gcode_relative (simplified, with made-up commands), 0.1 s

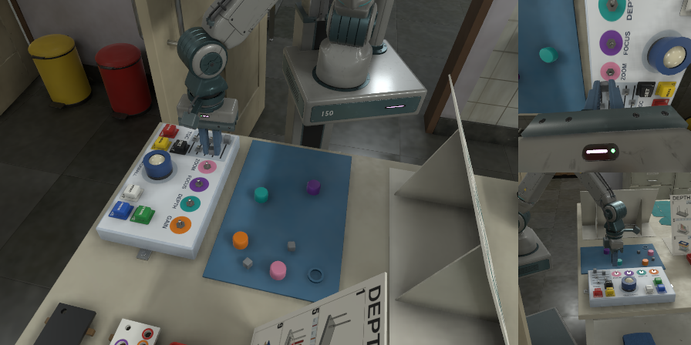R 359 -394 87, 0 0 -100, -31 -95 1, 13. Camera 959 -401 645, -67 12 -73, 17 99 1

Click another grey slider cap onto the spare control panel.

G91 G1 X-20.2 Y-0.3 Z-2.7 A-0.1 B-0.3 C-1.1 S0.1
